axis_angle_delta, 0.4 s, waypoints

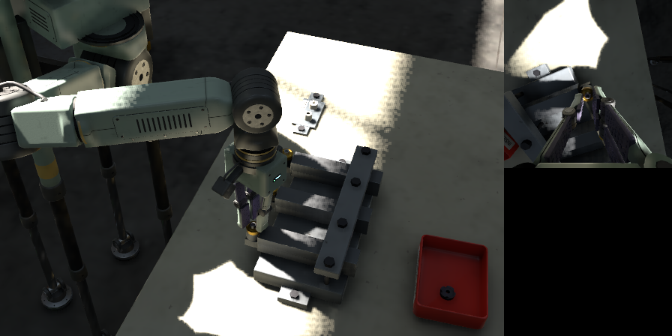R 643 -42 88, 0 0 -100, -100 -5 0, 15. Base. Camera 1134 -553 895, -50 51 -70, 72 70 0

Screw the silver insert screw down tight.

position: -0.4 -0.3 -0.1; rotation: 0.00 0.00 1.00 51.6
base: 0.0 0.0 0.0
